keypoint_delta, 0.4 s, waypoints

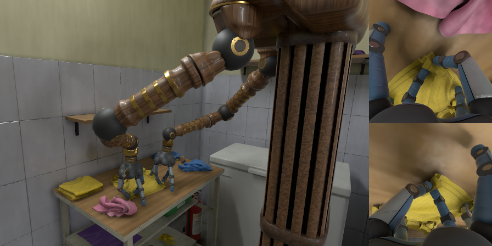R -122 559 1189, -15 98 -11, -79 -18 -58, 0, tips 0 -9 181, 116 0 177, 0 10 180, -124 0 174. L -264 574 1060, 0 100 0, -74 0 -68, 20, tips 0 21 175, 115 0 177, 0 -18 174, -117 0 177. Base. Camera 592, 0 17 98, 100 -3 0

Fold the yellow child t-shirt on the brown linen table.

R500500500t500512493i501500500m500487493r495500497 L499491500497500495505500502t500504504i531500481m500493505r470500480 B500500500
